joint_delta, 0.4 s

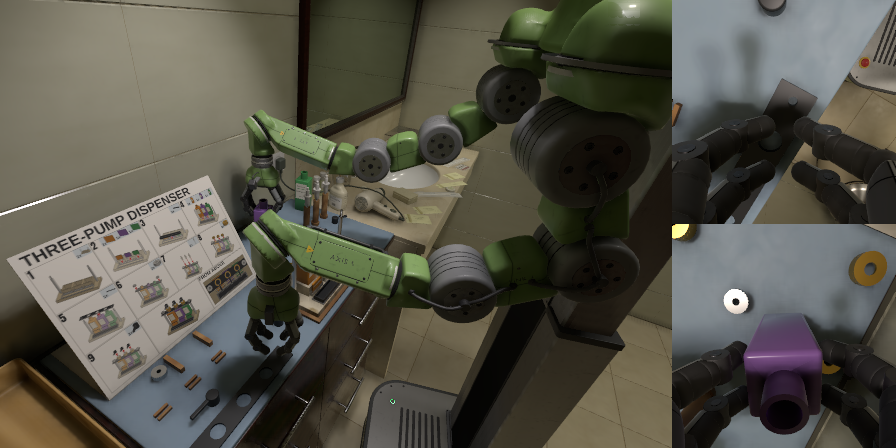R joints -1 44 8 53 132 132 128, 659 -182 126, 0 0 -100, 100 9 0, 47, tips 18 -32 147, 18 32 147, -18 32 147, -18 -32 147. L joints 5 -27 77 54 47 -129 53, 463 230 84, 0 -1 -100, -98 -19 0, 12, tips 18 14 146, 18 -14 147, -18 -14 146, -18 14 147. Torso joints 767. Base. Camera 287 656 650, 15 -84 -52, -97 -22 8

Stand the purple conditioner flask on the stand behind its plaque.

R499489521510479528457482t500525491i500466487m500466487r500534487 L500499501501500500500499t500500500i500499501m500500500r500500500 B500500500
